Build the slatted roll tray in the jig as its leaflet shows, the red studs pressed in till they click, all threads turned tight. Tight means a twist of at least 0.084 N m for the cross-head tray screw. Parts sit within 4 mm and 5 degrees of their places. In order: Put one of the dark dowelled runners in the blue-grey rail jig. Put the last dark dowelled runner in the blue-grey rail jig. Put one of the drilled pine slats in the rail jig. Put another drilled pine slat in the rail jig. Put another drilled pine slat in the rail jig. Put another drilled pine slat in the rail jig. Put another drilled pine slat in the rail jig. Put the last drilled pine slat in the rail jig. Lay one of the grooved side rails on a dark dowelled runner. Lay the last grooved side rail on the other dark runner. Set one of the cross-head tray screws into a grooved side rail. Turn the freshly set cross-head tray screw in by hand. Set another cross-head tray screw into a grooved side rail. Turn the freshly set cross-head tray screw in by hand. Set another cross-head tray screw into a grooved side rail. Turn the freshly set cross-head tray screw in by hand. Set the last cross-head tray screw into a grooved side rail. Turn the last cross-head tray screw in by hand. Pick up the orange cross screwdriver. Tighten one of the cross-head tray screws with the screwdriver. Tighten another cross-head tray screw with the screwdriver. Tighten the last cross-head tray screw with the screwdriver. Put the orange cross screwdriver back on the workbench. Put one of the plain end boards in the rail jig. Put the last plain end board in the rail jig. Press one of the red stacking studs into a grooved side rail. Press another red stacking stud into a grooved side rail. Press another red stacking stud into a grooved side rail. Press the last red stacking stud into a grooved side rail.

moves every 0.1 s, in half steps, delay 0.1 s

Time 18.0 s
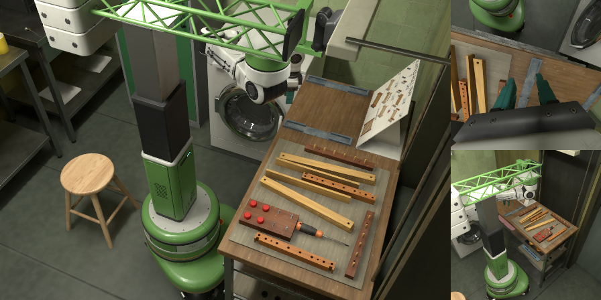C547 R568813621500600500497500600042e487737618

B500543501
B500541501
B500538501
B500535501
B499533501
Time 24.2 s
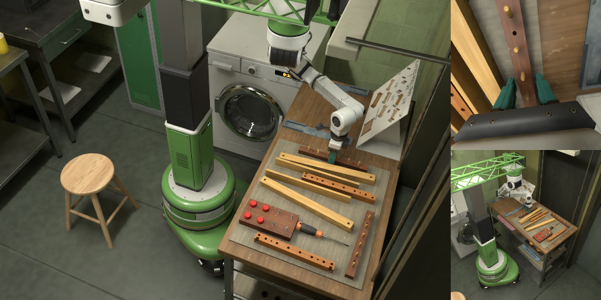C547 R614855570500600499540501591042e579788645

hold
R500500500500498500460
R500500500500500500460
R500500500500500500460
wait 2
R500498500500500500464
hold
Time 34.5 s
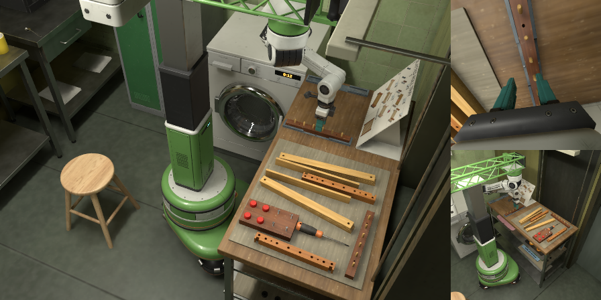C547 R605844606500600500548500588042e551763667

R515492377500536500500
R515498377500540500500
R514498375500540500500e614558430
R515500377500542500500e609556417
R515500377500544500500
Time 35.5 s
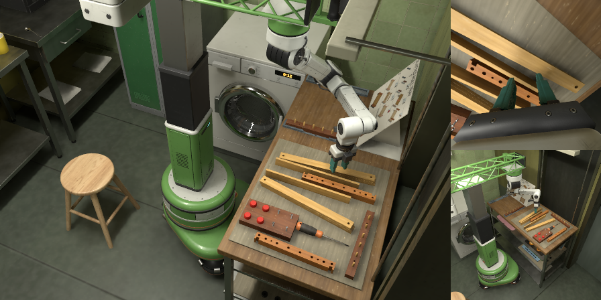C547 R614843542500600500595500530042e607786627

R517498376499548498500
R515500377499546498500
R515500377499544498500
R517498376497544499500
R520498377497542499500
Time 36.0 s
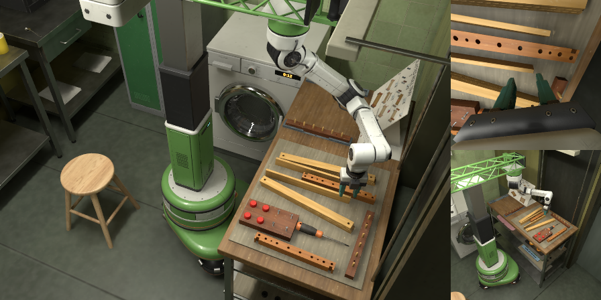C547 R617843509500600501599500487042e623785594

R520498377499538498500e525464378
R519498375497532499500e515462377
R519500379497524499500
R518504389497518499500
R515508412497512499500
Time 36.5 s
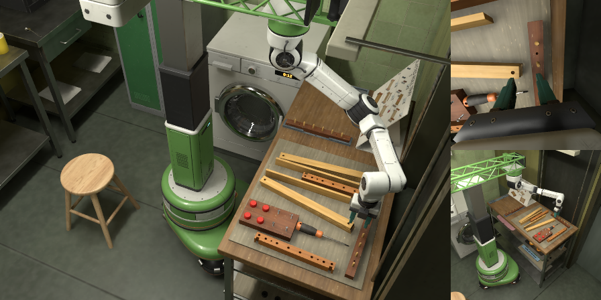C547 R621843477499600501591501459042e627777561

R512514446
R509514476
R508508493
R506500499499500498500
hold
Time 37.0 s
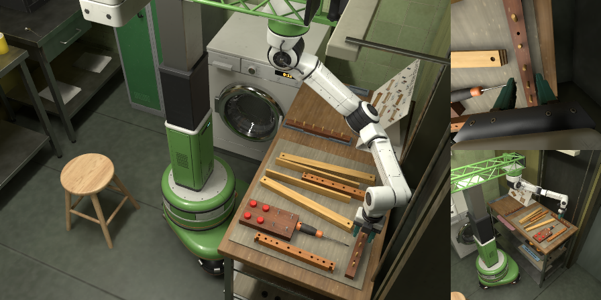C547 R623846467499600500590501455042e624775548

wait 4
R501498502
hold
hold
R500500500
hold
R500502500
R500510500
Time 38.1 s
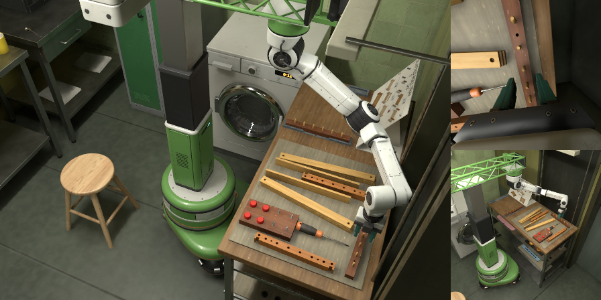C547 R623846467500600500589500455042e624774549

R498522501
R498538501
R498548501
R500538500
R500520500
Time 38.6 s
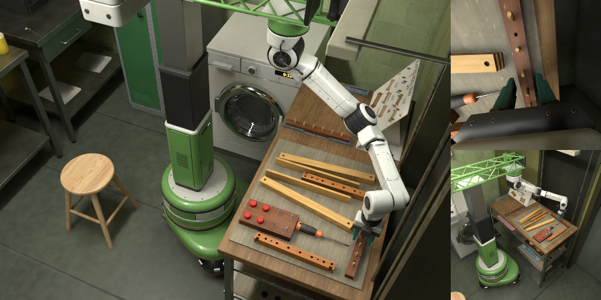C547 R623853467500600500590500455042e622777548

hold
hold
R500500500500500500460
R500500500500500500460
R500498500500500500460
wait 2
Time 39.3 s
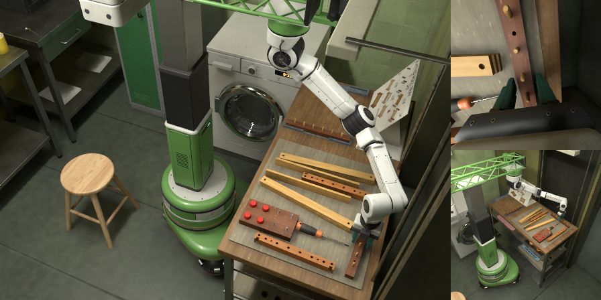C547 R623856467500600500589500455042e621778547

R500500500500500500468
hold
hold
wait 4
R500484500
R499464503e515484510
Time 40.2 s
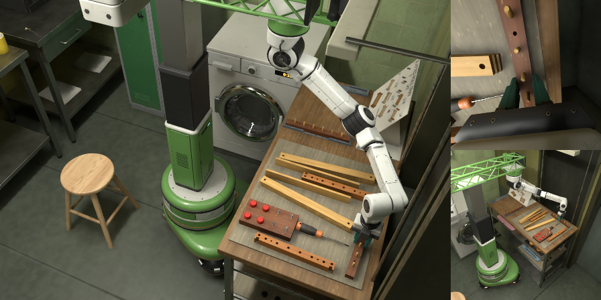C547 R623856467500600500589500455029e621778547

R497438523e527480530
R496422549e535484556
R497436585e534498589
R496462614e526510615
R493484630e513516627
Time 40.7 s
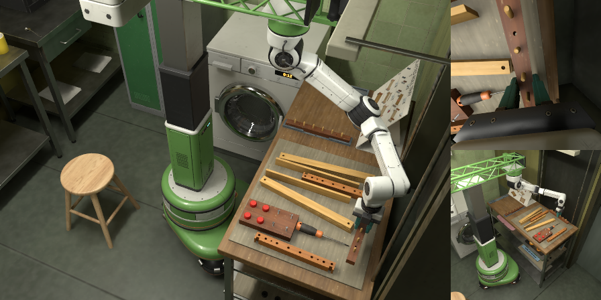C547 R623841477500600499589499455029e628775559

R491494633e502516629
R491498633e493514630
R492500632e486508629
R495500633e478498632
R497500632e471490631
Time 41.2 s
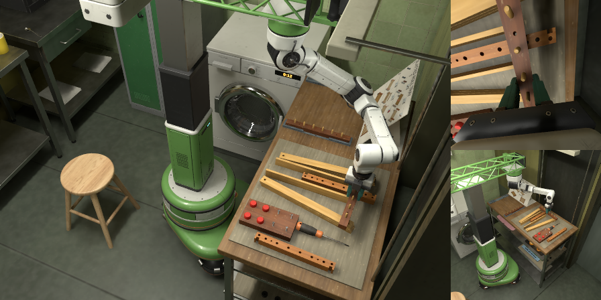C547 R621839511500600499589499455029e628779594

R497498632e464482631
R498500634e456474630
R501500634501498502500
R500500633501494502500
R501498632501486502500
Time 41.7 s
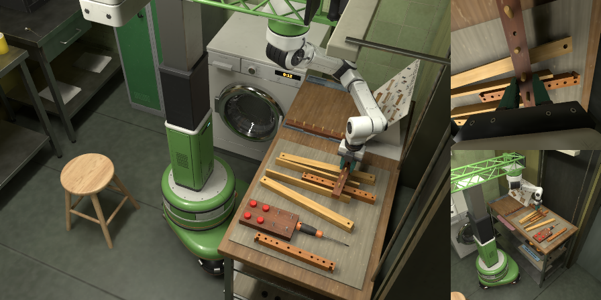C547 R621840545500600499590500456029e618774628

R504498632500476500500
R506498631502462499500
R506500631502452499500
R509500629500450500500
R510498631501448502500
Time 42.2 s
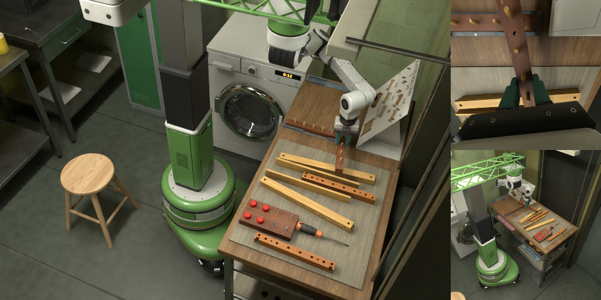C547 R622840580500600500598500481029e594764656

R512498630501448502500
R515498631500450500500
R516498630502450499500
R518498629502452499500
R518500629500454500500
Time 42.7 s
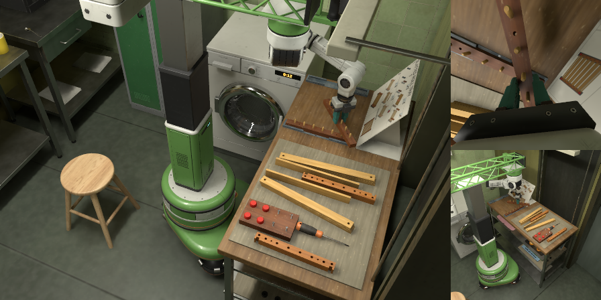C547 R626839615500600500596500528029e568757669

R519498630500454500500
R521498629502454499500
R523500628502454499500
R523500628502456499500
R524498627500458500500
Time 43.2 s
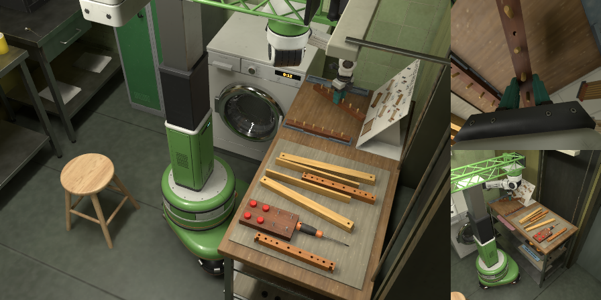C547 R631839649500600500576500565029e556754671

R527498628500458500500e516498500
R527500628502460499500e528498500
R527506628502468499500e540502497
R526516622502474499500e551508493
R521534599502484499500
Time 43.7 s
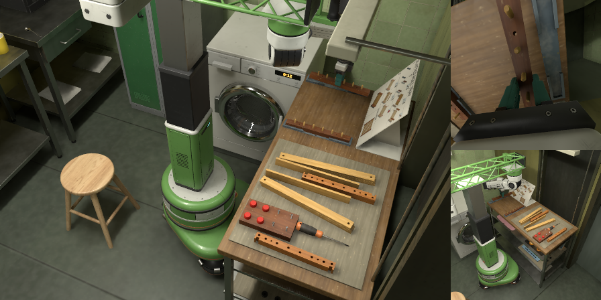C547 R638840683500600499548501588029e561755670

R515550572502492499500
R509552539
R504542514
R503522501
hold
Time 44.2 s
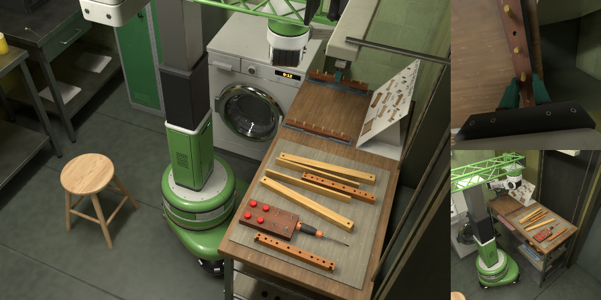C547 R641851700500600499540500592029e572761666

hold
hold
hold
R501506502
R503512501
R502514499501500502500
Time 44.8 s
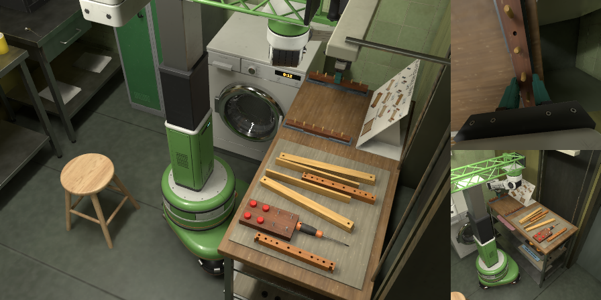C547 R642853700500600500540500591029e573762665

R500512500
R498506497
R497506495
R496506493
R495506491498500501500
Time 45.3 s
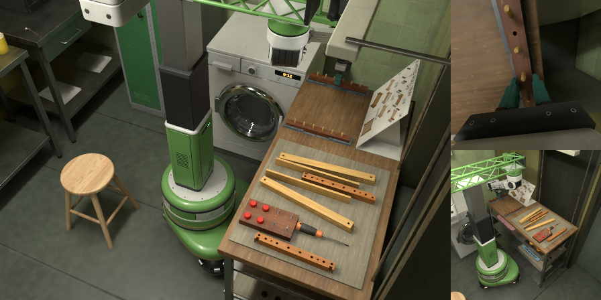C547 R642854700500600501540499591029e574763665

R499508494
R503508498
R500510500
R494512501
R496514500
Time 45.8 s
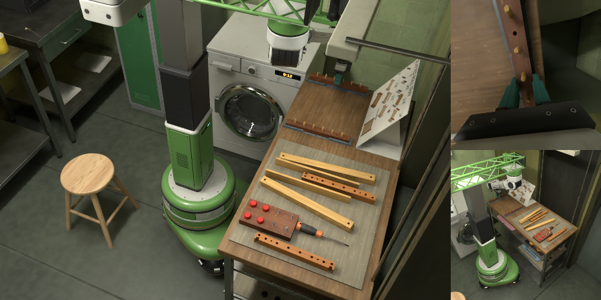C547 R642854699500600500540500591029e575763664

R497516499
R499518498
R497520499
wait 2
R497510499
R496498498
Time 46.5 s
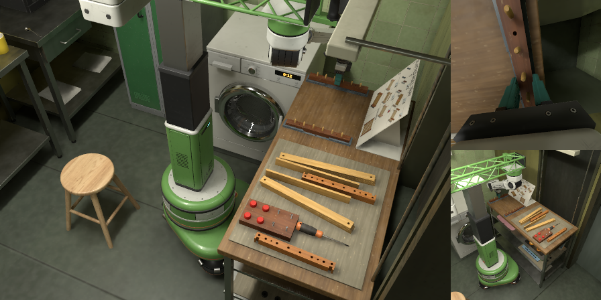C547 R642854699500600500540500591029e575763664

R497488499
R497478499
R498482501
hold
hold
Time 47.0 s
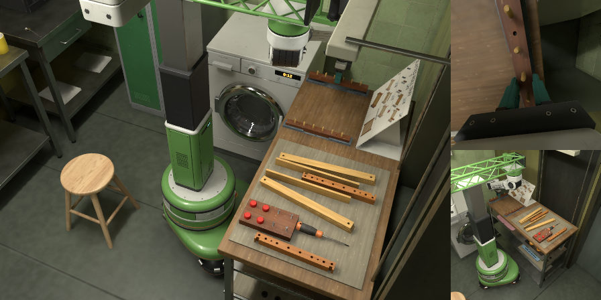C547 R641852699500600500540500592029e573762666

R499504503501500502500
R498508508501500506500
R499510505
R498508501502498503500
R498506497
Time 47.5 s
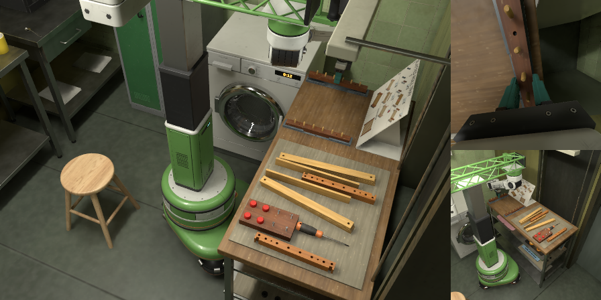C547 R641853700497600500540501591029e576762665

R497504495501500502500
R496504493e504494502
R496502493
R497500495
R499500494501502502500
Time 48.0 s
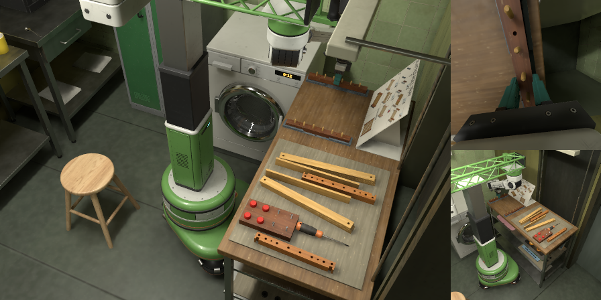C547 R641854699497600501540500592029e575762665

R501500495
R506502494497502499500
R509504495497500499500
R509502495
R507504496498500497500
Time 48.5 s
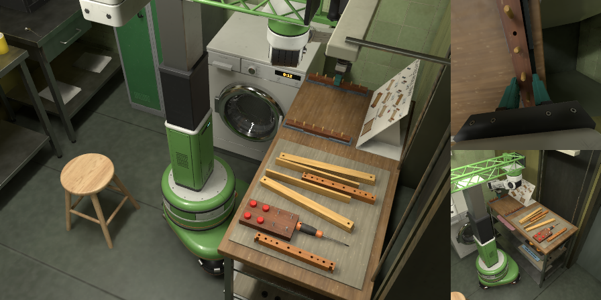C547 R641855699497600502539500592029e576762665

R507506496497500495500
R506506499
R507506500499502494500
R507506500499504494500
R507506500
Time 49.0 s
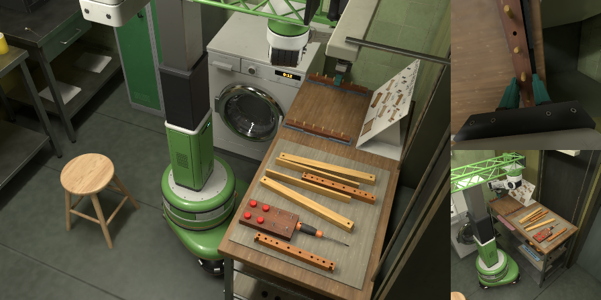C547 R642855699497600500539501592029e577762664

R507506500499504494500
R507502500501504497500
R505502501501504497500
R504504500501502497500
R502504499
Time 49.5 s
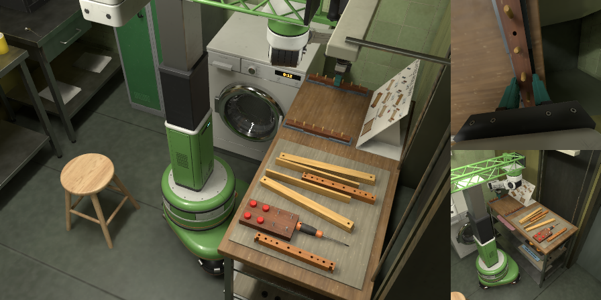C547 R642856699499600500541501591029e576763664

R499502498501500497500
hold
R500500500
hold
hold
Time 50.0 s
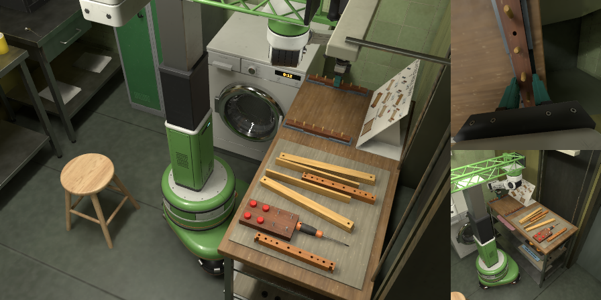C547 R642857699500600500541500591029e575764664

hold
hold
R500500500500500500513
hold
hold
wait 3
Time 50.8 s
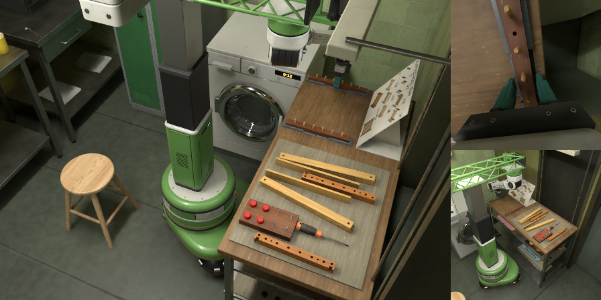C547 R642857699500600500541500591042e575764664

R500496500
R500484500
R499468498
R495446484
R489434462
R482444430e440468524
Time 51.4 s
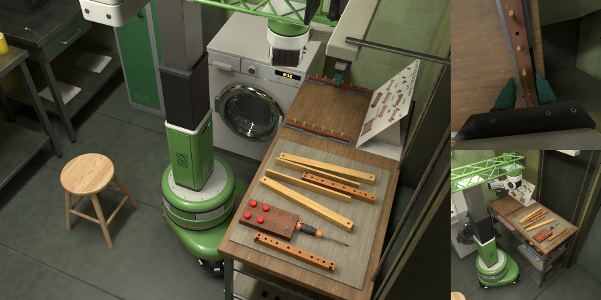C547 R641851698500600500541500591042e572761666

R475468399e437480516
R468486379498498501500e444494508
R467496378e453500503
R467500378498498501500e464508498
R468502375498498501500e473510497
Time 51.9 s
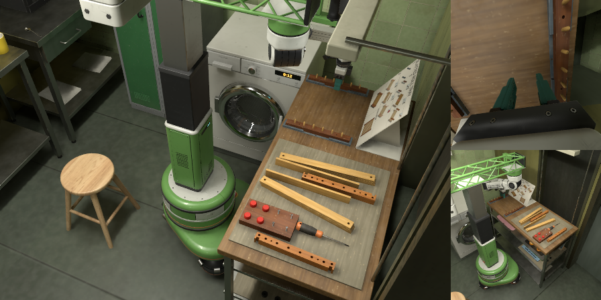C547 R635842673500600501540499592042e557756670

R468500375498498501500e481512495
R469500377498498501500e490516494
R469500377498496501500e498520492
R469502377e506524490
R469500377498498501500
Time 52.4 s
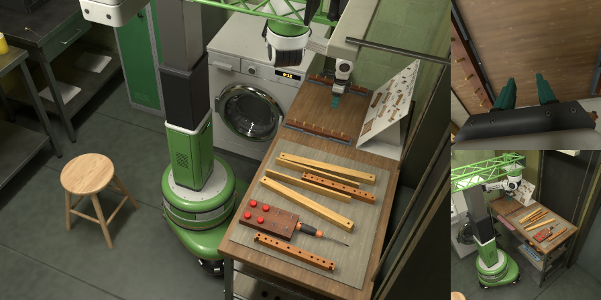C547 R626842640500600500538500593042e552760669

R468500379500498500500
R468500379500496500500
R470500378
R470500378498498501500
R468500379
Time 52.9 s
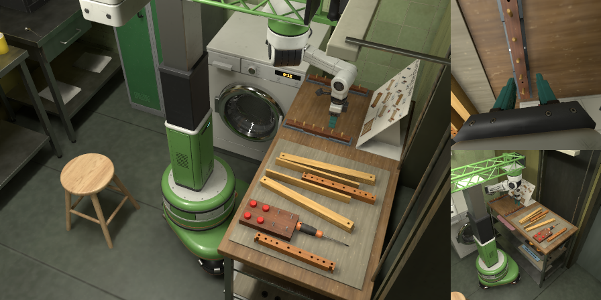C547 R618842608500600500535500594042e558770664

R468500379500498500500
R468500379500498500500
R470500378500498500500
R469502381
R471512389e540568418
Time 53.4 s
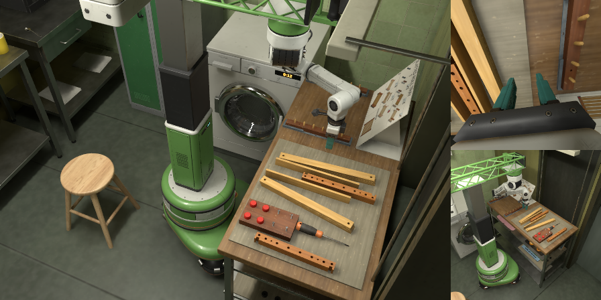C547 R610843576500600500533500594042e572785650

R474522406
R483530440
R494532474
R500520496
hold
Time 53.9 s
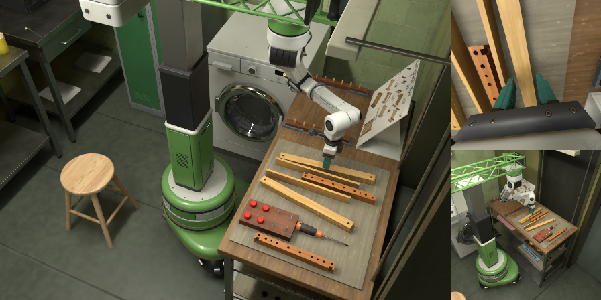C547 R605849557500600500533499594042e578797635

hold
R500500500
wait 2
R500504500500498500500
R497510499
R497510499
